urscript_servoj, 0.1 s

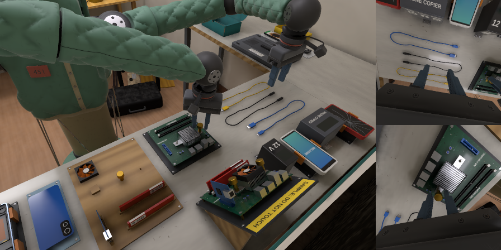R joints 122 -16 -109 89 -56 66 124, 523 417 62, 0 -1 -100, -52 -85 0, 27. L joints 51 100 -36 111 101 -102 28, 519 690 169, 0 0 -100, 22 -98 0, 44. Torso joints 511. Camera 975 165 583, -64 29 -71, 39 92 3
servoj([2.1239, -0.2879, -1.8994, 1.5545, -0.9852, 1.1495, 2.1724]) # right
rq_move(192) # right
servoj([0.8985, 1.7381, -0.6276, 1.9422, 1.7677, -1.7862, 0.4967]) # left
rq_move(154) # left
set_torso([0.511])

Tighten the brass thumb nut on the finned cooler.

servoj([2.0550, -0.2686, -1.8448, 1.5575, -1.0741, 1.2090, 1.7107]) # right
servoj([0.8986, 1.7410, -0.6296, 1.9442, 1.7689, -1.7828, 0.4964]) # left
set_torso([0.512])
